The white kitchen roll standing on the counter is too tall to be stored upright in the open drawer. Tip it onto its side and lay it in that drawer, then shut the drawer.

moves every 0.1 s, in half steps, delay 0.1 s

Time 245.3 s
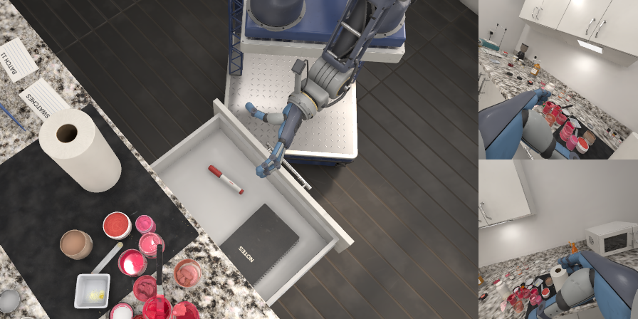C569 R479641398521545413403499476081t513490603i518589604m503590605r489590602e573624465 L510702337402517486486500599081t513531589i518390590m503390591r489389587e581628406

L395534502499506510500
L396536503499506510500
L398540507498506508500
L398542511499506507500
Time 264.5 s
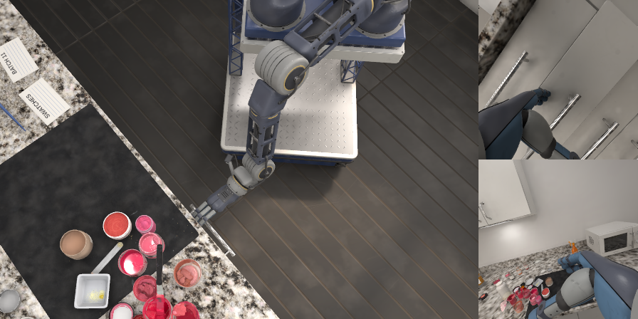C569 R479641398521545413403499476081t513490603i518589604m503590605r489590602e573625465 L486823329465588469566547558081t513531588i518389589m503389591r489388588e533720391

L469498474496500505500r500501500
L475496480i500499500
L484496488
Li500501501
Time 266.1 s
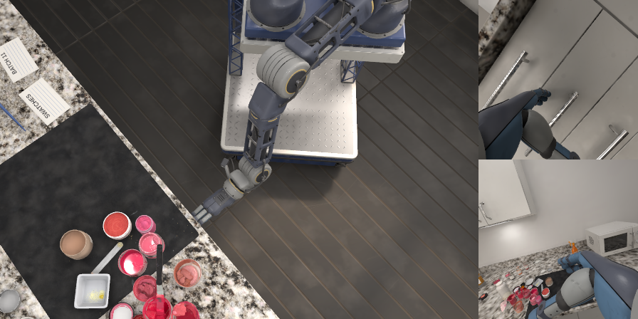C569 R479641398521545413403499476081t513490603i518589604m503590605r489590602e573625465 L486822328463587467565550557081t513531588i518390590m503389590r489389587e534723391

L563460559e481438511
L557454553
L544458542
L530468529
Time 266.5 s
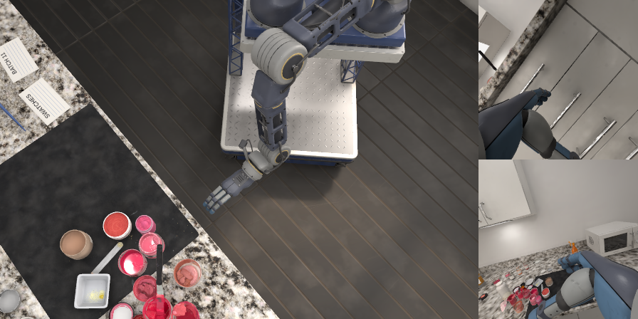C569 R479641398521545413403499476081t513490603i518589604m503590605r489590602e573624465 L499813340463587467565550557081t513531588i518390590m503389590r489389587e531711392

L515480514
hold
hold
hold
hold
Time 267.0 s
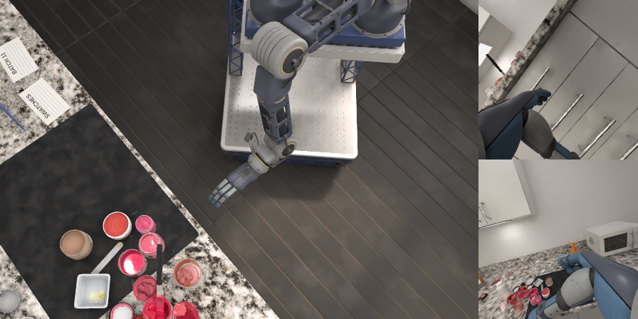C569 R479641398521545413403499476081t513490603i518589604m503590605r489590602e573624465 L501810342463587467565550557081t513531588i518390590m503389590r489389587e530706393

hold
L500500500
hold
hold
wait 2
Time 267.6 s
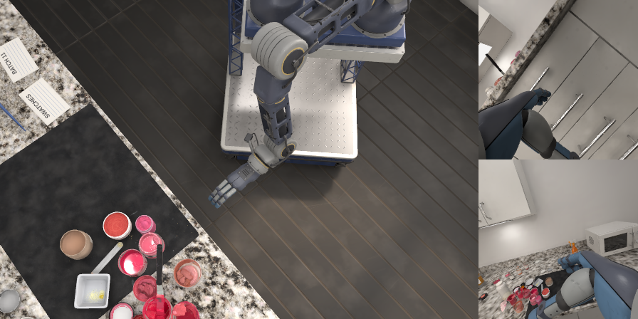C569 R479641398521545413403499476081t513490603i518589604m503590605r489590602e573624465 L501811342463587467565550557081t513531588i518390590m503389590r489389587e530706393

hold
hold
hold
hold
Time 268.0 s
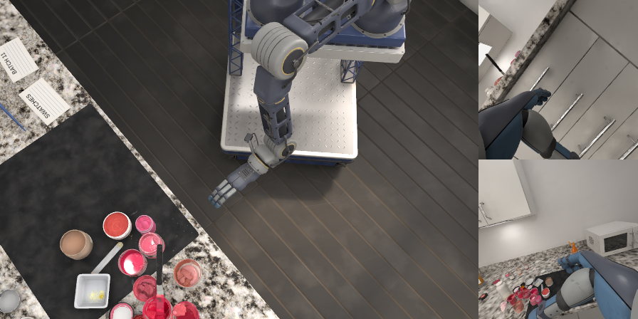C569 R479641398521545413403499476081t513490603i518589604m503590605r489590602e573624465 L501811342463587467565550557081t513531588i518390590m503389590r489389587e530706393

hold
hold
hold
hold
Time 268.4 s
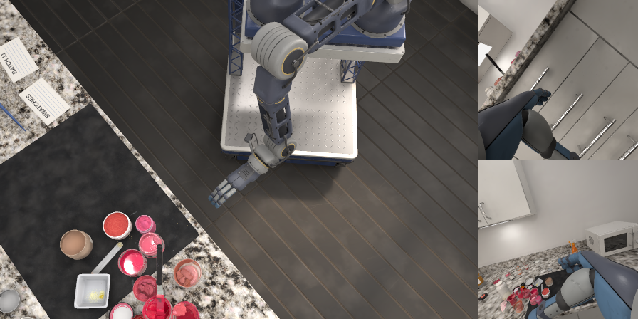C569 R479641398521545413403499476081t513490603i518589604m503590605r489590602e573624465 L501811342463587467565550557081t513531588i518390590m503389590r489389587e530706393

done
